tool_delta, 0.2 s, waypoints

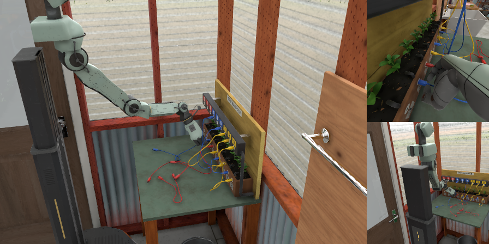R 113 1052 1804, 46 84 28, 20 21 -96, 4, tips 21 39 129, 24 73 131, 8 52 85, -13 50 75. Base. Camera 1121, -1 45 89, 100 2 0

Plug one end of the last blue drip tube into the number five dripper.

R498501499500500500496t501505500i501495500m500501504r500499505
